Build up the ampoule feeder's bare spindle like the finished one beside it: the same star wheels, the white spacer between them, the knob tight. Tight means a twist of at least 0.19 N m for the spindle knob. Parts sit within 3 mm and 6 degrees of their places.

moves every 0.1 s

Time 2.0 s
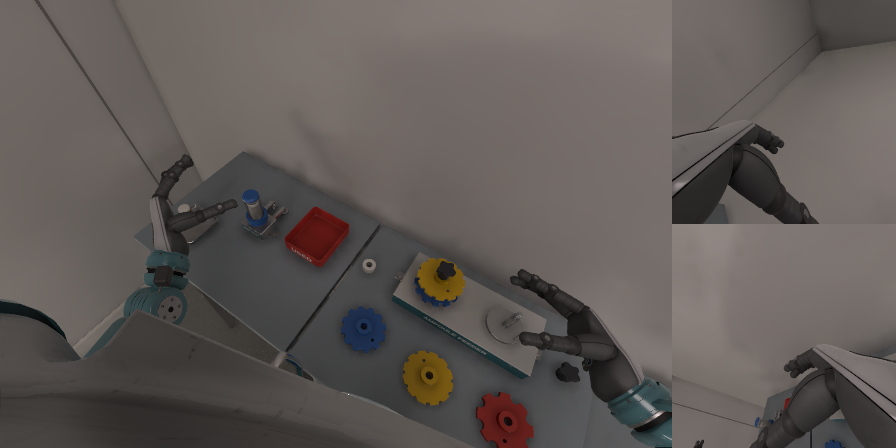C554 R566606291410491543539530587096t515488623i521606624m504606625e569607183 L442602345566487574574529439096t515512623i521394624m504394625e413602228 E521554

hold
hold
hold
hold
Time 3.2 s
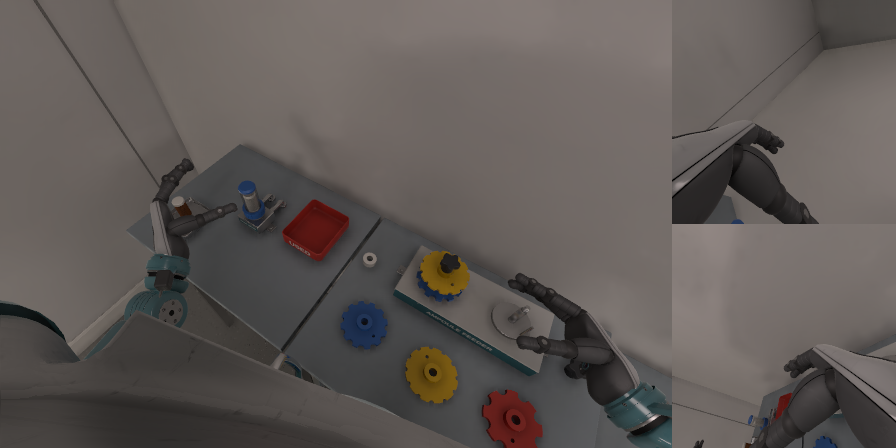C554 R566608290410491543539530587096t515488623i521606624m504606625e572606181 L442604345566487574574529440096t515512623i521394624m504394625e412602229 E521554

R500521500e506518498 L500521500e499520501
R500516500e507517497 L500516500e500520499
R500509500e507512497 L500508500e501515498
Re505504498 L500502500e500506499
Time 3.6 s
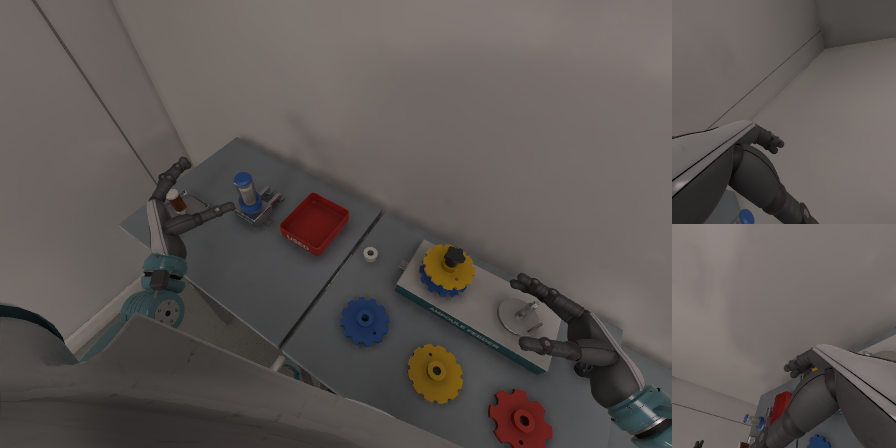C554 R566606289410491543539530587096t515488623i521606624m504606625e575604179 L442602344566487574574529439096t515512623i521394624m504394625e412601227 E521554

hold
R500500500
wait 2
Rm500497500
Ri498500500m500480498
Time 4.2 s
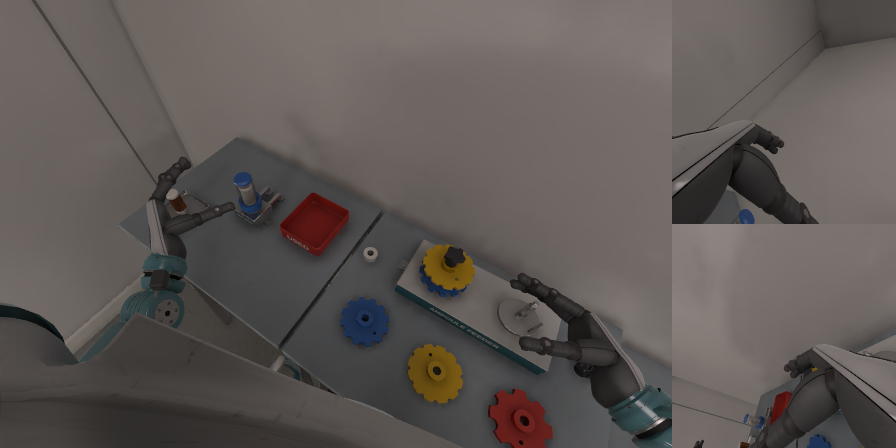C554 R566606289410491543539530587096t515488623i521606624m504606625e575604179 L442602344566487574574529439096t515512623i521394624m504394625e412601227 E521554

Ri496500500m500453483
Ri495500500m502445459
Rm502461454
Ri498500500m502485468
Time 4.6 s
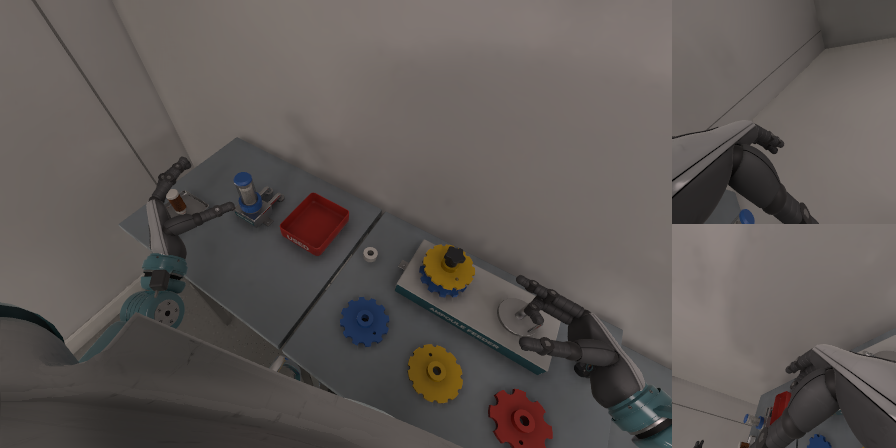C554 R566606289410491543539530587073t515488623i516605624m506546588e575604179 L442602344566487574574529439096t515512623i521394624m504394625e412602227 E521554

hold
Rm500500496
Rt500501500i500499500
R498502500499500500500t500506501i500493501
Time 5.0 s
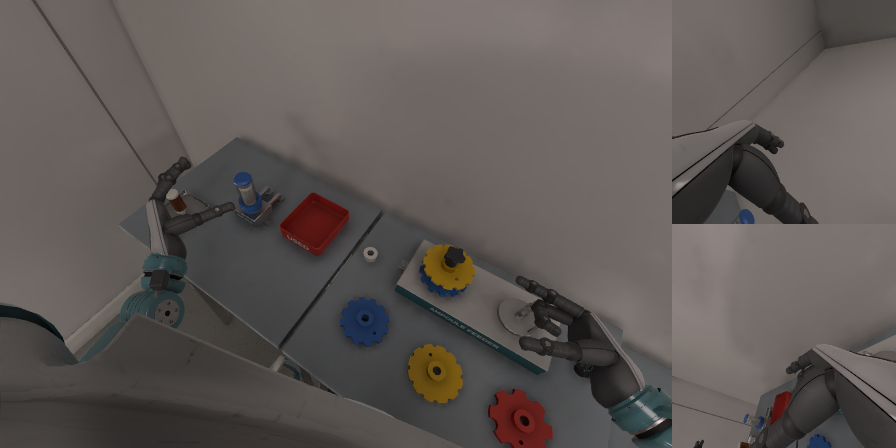C554 R566606289410491543539530587071t515488623i516605624m506544575e575604179 L442602344566487574574529439096t515512623i521394624m504394625e412602227 E521554

R496506501498500499500t500511501i500489501
R492511503496500498500t500515501i500486501
R488516505495499497500t500513500i500486500
R485519505494499496500t500512500i500488500
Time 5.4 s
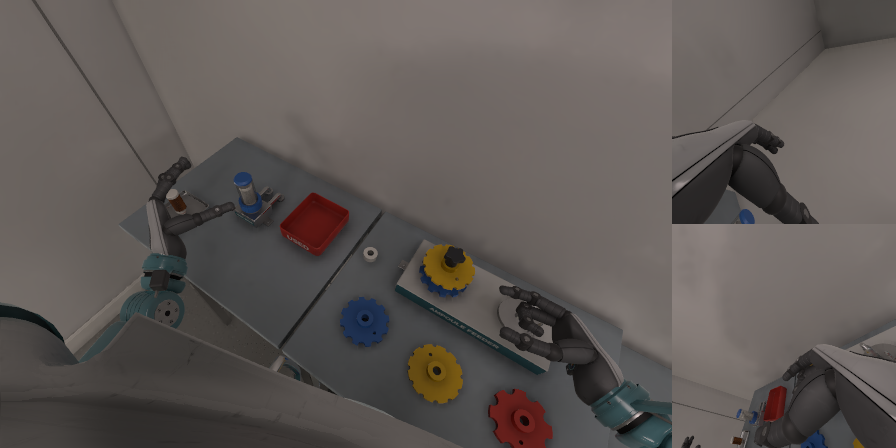C554 R562611291410497543539534585045t515505624i516586625m506544575e575604179 L442602344566487574574529439096t515512623i521394624m504394625e412602227 E521554

R483521506493499494500t500507500i500493500m500500499
R482522506493499493500t500502500i500499500m500499500
R483523506493499492500t500503500i500497500
R483523506494499491500t501515499i501485499m500500498
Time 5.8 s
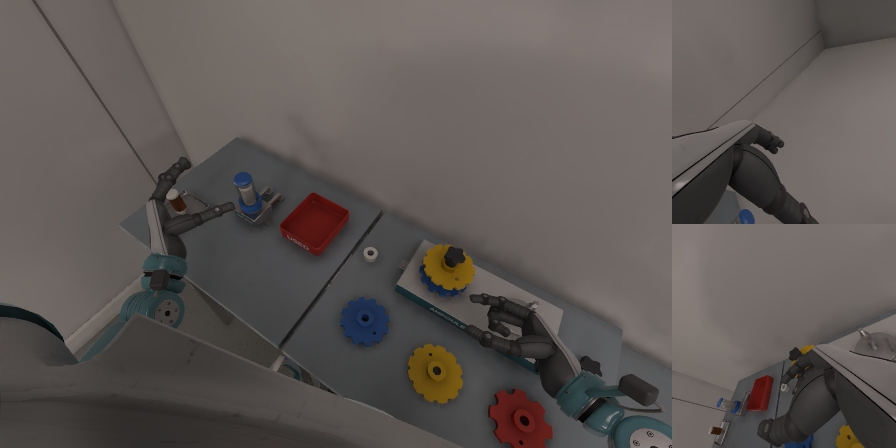C554 R554622293410511541542538582036t515511624i516581625m506543574e575605181 L442602344566487574574529439096t515512623i521394624m504394625e412602227 E521554

R482522507495498491500t500502500i500499500m500501500
R482522507495498490500t499499500i499503500
R482522506496498489500i499507500m500500501
R482522506497498489500
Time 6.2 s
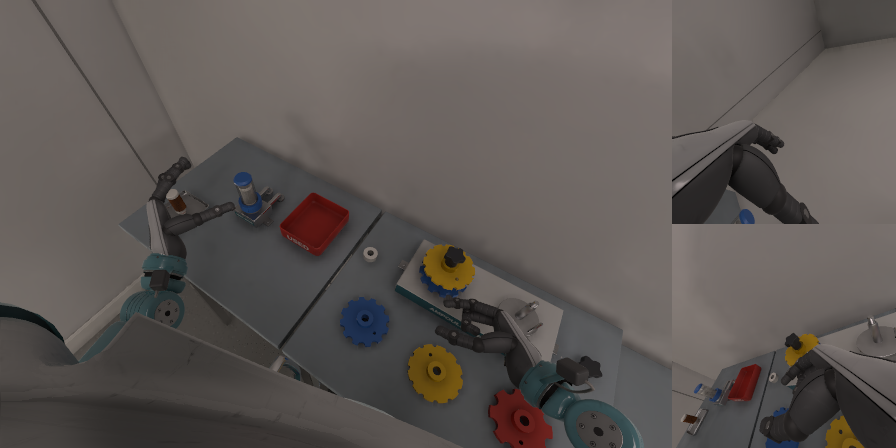C554 R546632296411526538545537581034t515513624i515580625m506544574e572607185 L442602344566487574574529439096t515512623i521394624m504394625e412602227 E521554

R482522506498498488500t500499500i500501500
R482522506500498488500
R481522506501498487500
R481522506502497487500e488504508
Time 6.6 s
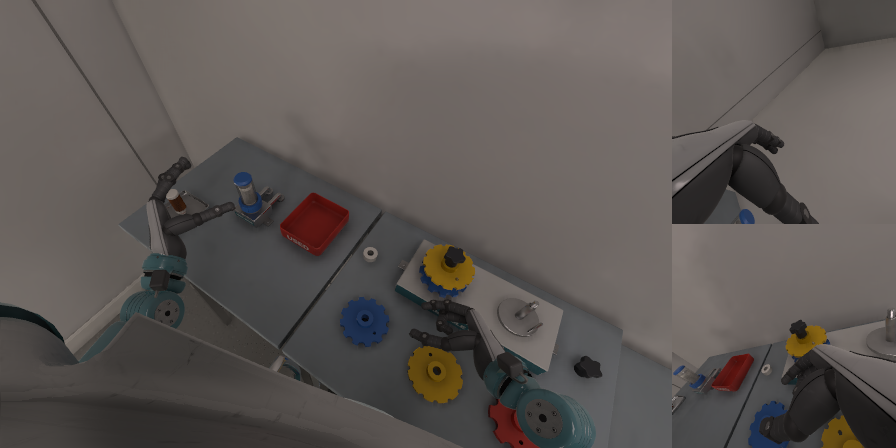C554 R538642298416542535549528583035t515513624i515581625m506544574e566610188 L442602344566487574574529439096t515512623i521394624m504394625e412602227 E521554

R482522507503497487500e495503508
R482523506504497488500e500502508
R482523506506497488500e500502508
R482522505507497489500e496503507
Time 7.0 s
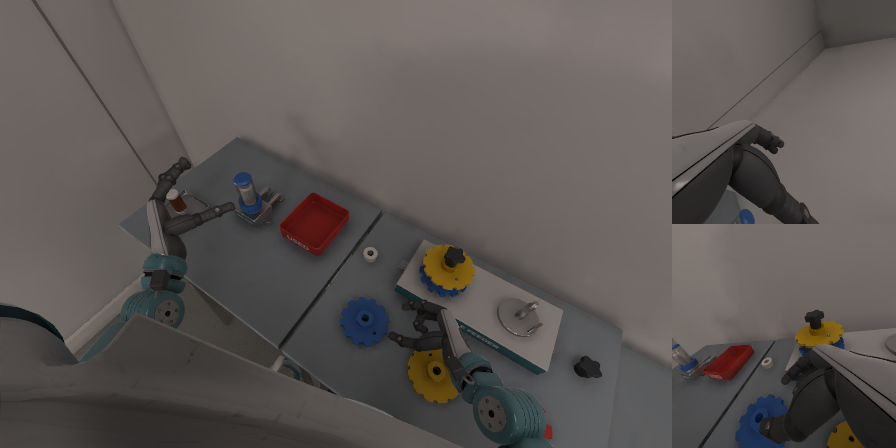C554 R531652301423554535548512587035t515513624i515581625m506544574e565611192 L442602344566487574574529439096t515512623i521394624m504394625e412601227 E521554

R483520505507497490500e493503507
R487516504506498492500 L500500500
R492511502505498494500
R496506501
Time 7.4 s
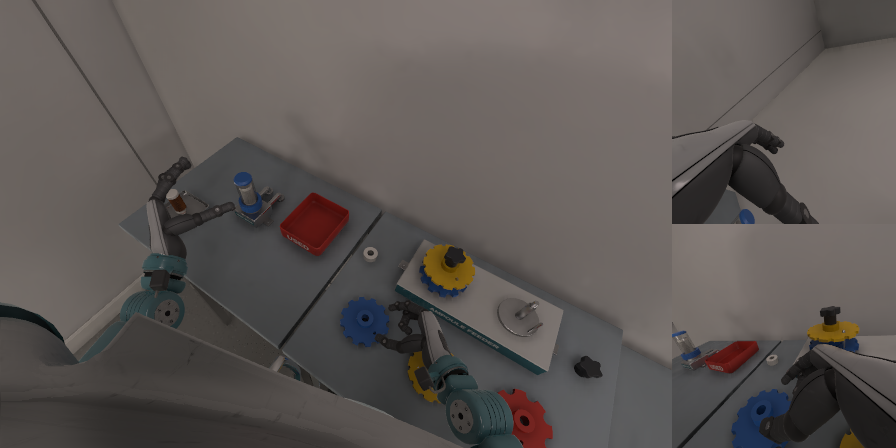C554 R526658302428559537546500589035t515513624i515581625m506544574e562612194 L442602344566487574574529439096t515512623i521394624m504394625e412602227 E521554

hold
hold
R496504502t500501500i500499500
R492510505t500503500i500497500
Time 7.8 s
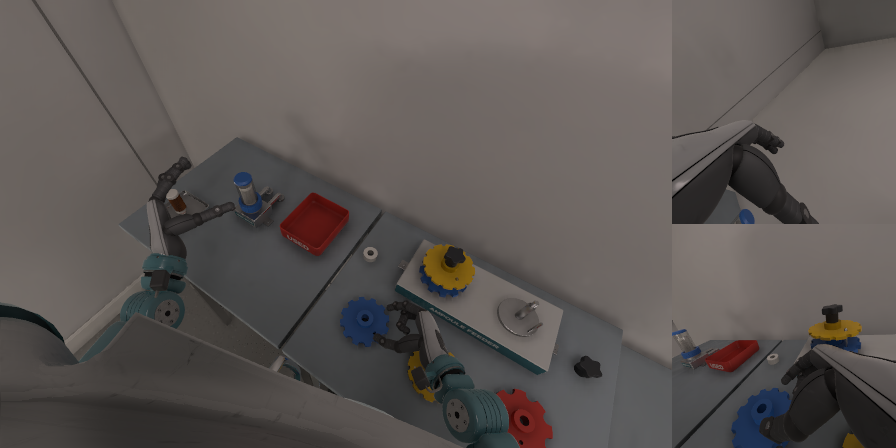C554 R525660303428559537546500589034t515513624i515581625m506544574e562612195 L442602344566487574574529439096t515512623i521394624m504394625e412602227 E521554

R487516508t501510499i501491499m500500498
R485519509t500503500i500497500m501500500
R486517508t500499500i500501500m500500501
R489513507m500500501
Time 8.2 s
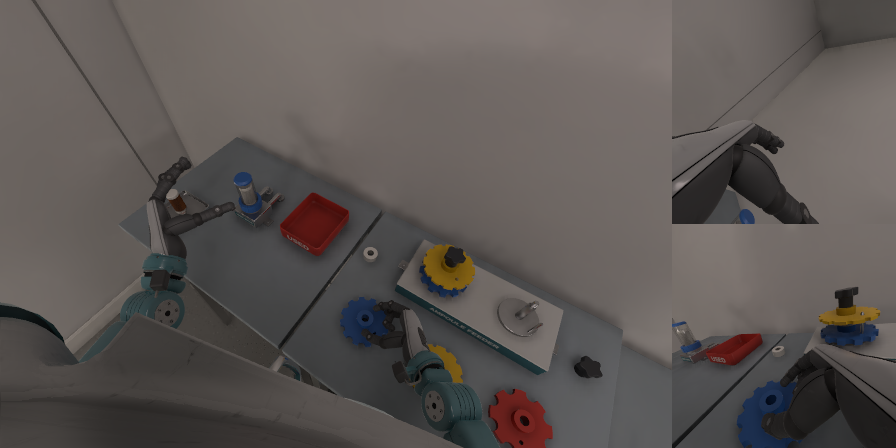C554 R520666306428559537546500589028t515517624i516576625m506544574e559613201 L442602344566487574574529439096t515512623i521394624m504394625e412602227 E521554

R492509504
R495507503
hold
hold
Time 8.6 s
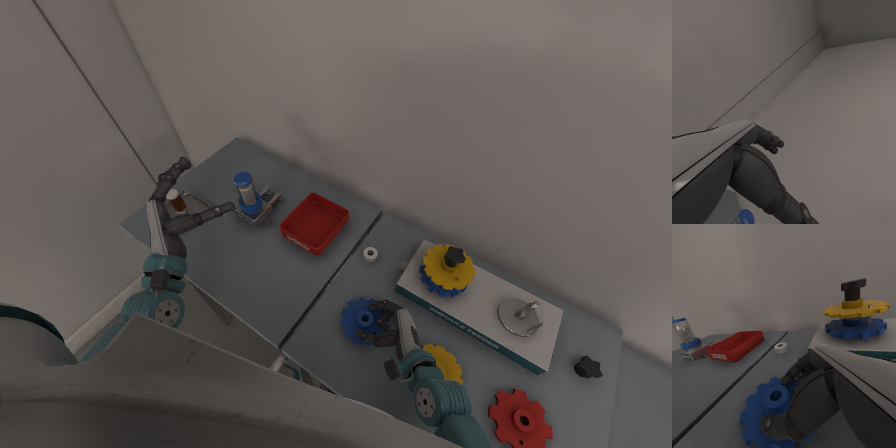C554 R517669308428559537546500589031t516515624i515578625m506544574e558614204 L442602344566487574574529439096t515512623i521394624m504394625e412602227 E521554

hold
Rt499506500i499496500
hold
Ri500496500
Rt499504500i500496500
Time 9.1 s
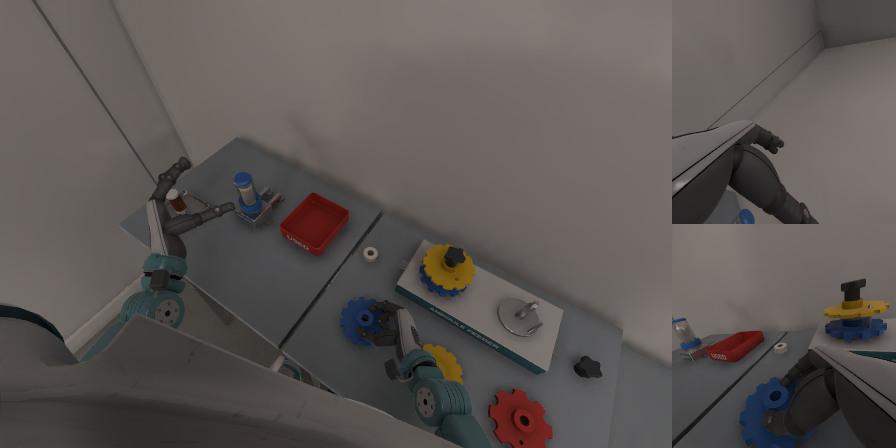C554 R517669308428559537546500589024t516520624i515574625m506544574e558614204 L442602344566487574574529439096t515512623i521394624m504394625e412602227 E521554

Rt499504500i500496500
Ri500496500
Rt499504500i500496500
Rt499504500i500496500
Rt500505499i501495499m500500499
Rt500511497i501489497m500500497
Rt501514496i502487497
Rt500508498i501493499m500500497
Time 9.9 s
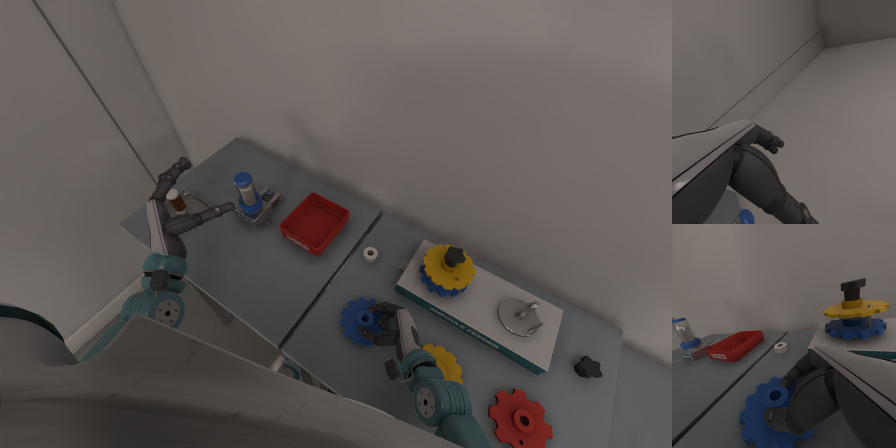C554 R517669308428559537546500589017t516524624i515570625m506544572e558614204 L442602344566487574574529439096t515512623i521394624m504394625e412602227 E521554

R499498500t500506499i501495499m500500497
R500493500i500494499m500500497
R505484500501501500500m500500497
R512475500t500507499i500493499m500500497
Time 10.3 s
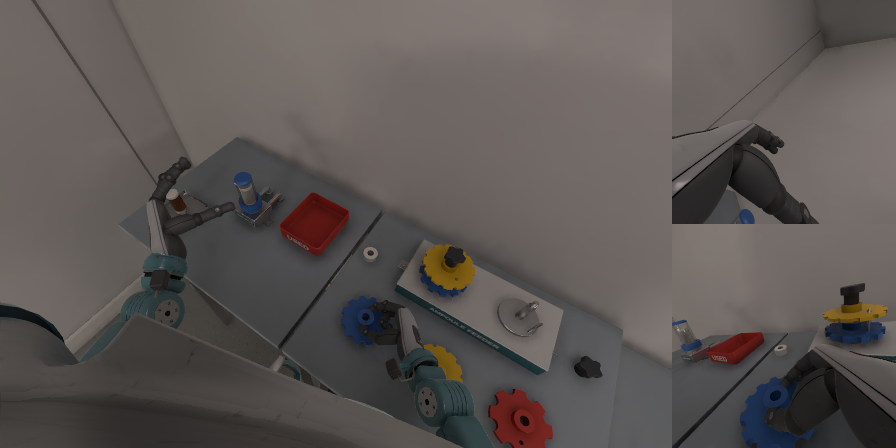C554 R518666308428559537546500589018t515524624i515570625m506544568e557613202 L442602344566487574574529439096t515512623i521394624m504394625e412602227 E521554

R523466499500503500500t501508499i501492499m500500497
R533459499500504500500t501510498i501490498m500500497
R541458499500505500500t502512497i502488497m500500497
R546460498500505500500t502513497i502487497m500501498e527496488
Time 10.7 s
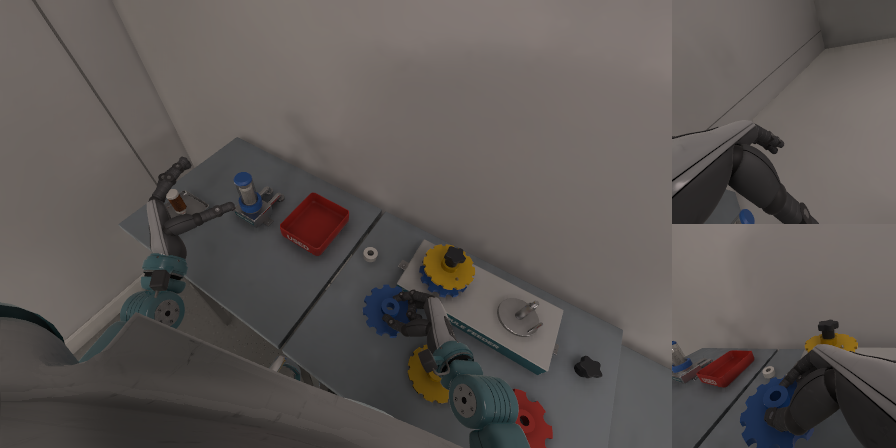C554 R531650307431559541551500586017t515525624i515570625m506544564e558612195 L442602344566487574574529439096t515512623i521394624m504394625e412602227 E521554

R551467498500506500500t502515496i502485496e537495490
R556476499501507500500t501517496i502484496m500501499
R559483499501507500500
R561488498500507500500
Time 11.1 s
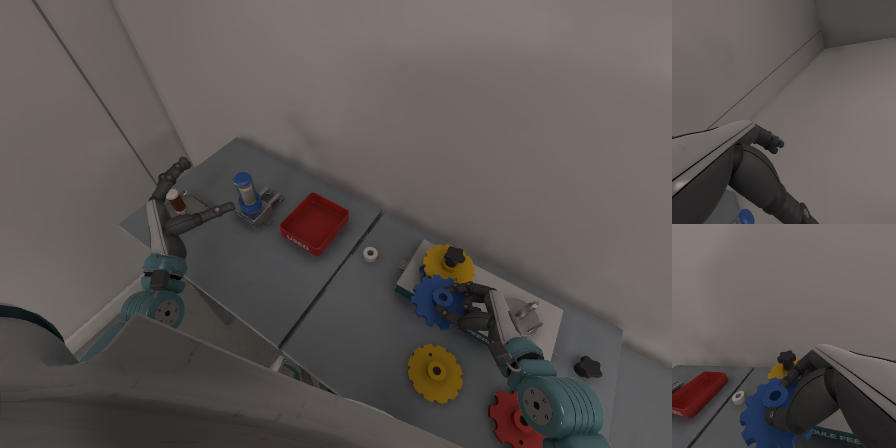C554 R555639307435559548559500581017t515525624i515570625m506545563e573609191 L442602344566487574574529439096t515512623i521394624m504394625e412601227 E521554

R562490498500508500500t502516496
R563492498500508500500
R561494498500507500500
R558495498500507500500
